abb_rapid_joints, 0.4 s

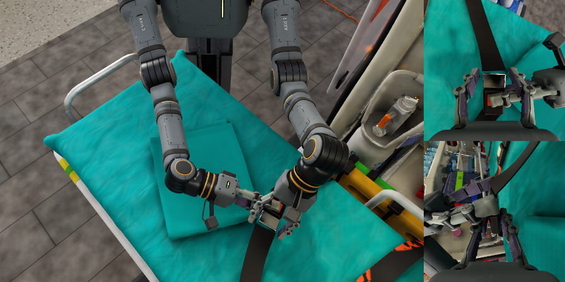R joints 60 -19 36 61 -65 9, 696 185 1187, 22 94 -26, 4 -27 -96, 24. L joints 68 5 51 25 -97 -19, 741 177 1204, 37 -37 -85, -43 -88 20, 64. Torso joints 832. Camera 941 65 1937, -49 -3 -87, -4 100 -1
T_ROB_R: MoveAbsJ [59.9,-18.8,35.7,60.7,-64.5,9.3], vmax, fine, tool0;
T_ROB_R: g_MoveTo 23.9;
T_ROB_L: MoveAbsJ [68.0,4.8,51.2,25.1,-96.6,-18.9], vmax, fine, tool0;
T_ROB_L: g_MoveTo 64.3;
Set_torso [832.3];

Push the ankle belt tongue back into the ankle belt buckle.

T_ROB_R: MoveAbsJ [59.9,-18.8,35.8,60.7,-64.6,9.3], vmax, fine, tool0;
T_ROB_R: g_MoveTo 0.1;
T_ROB_L: MoveAbsJ [68.2,4.8,50.9,25.2,-96.6,-18.9], vmax, fine, tool0;
T_ROB_L: g_MoveTo 20.2;
